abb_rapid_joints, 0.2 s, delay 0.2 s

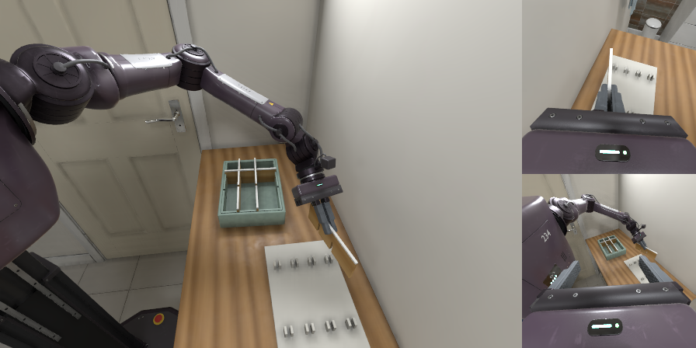R joints 50 68 -13 136 -55 46 -90, 317 -62 516, -10 92 -38, 99 11 0, 110. L joints 36 81 -58 85 -27 29 -126, 545 399 154, 55 -57 -61, -72 -69 0, 5. Torso joints 839. Base. Camera 547 5 635, -32 69 -64, 92 40 -2
T_ROB_R: MoveAbsJ [50.1,68.0,-12.7,135.6,-54.9,46.3,-90.4], vmax, fine, tool0;
T_ROB_R: g_MoveTo 110.0;
T_ROB_L: MoveAbsJ [35.7,80.8,-58.4,85.5,-26.7,29.4,-125.9], vmax, fine, tool0;
T_ROB_L: g_MoveTo 5.1;
Set_torso [838.8];
Set_base [0.0,0.0,0.0];

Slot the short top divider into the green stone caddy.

T_ROB_R: MoveAbsJ [50.0,68.1,-13.0,135.5,-55.0,46.0,-90.8], vmax, fine, tool0;
T_ROB_L: MoveAbsJ [25.0,106.6,-72.5,111.3,10.2,11.4,-99.9], vmax, fine, tool0;
T_ROB_L: g_MoveTo 0.3;
Set_torso [840.3];
Set_base [0.1,0.0,0.0];
